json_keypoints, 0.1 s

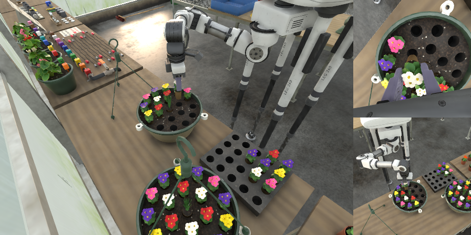R 675 34 1072, -1 -1 -100, 26 97 -1, 33. Base. Camera 910 635 1557, -23 -64 -73, -92 39 -5
{"arm": {"points": [676.1, 35.0, 1191.6, 668.1, 8.7, 1071.8, 681.7, 59.8, 1071.4]}, "base": [0.0, 0.0, 0.000]}

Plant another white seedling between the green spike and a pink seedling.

{"arm": {"points": [675.0, 34.5, 1160.7, 667.5, 9.6, 1040.7, 680.8, 59.4, 1040.6]}, "base": [-0.1, 0.0, 0.000]}
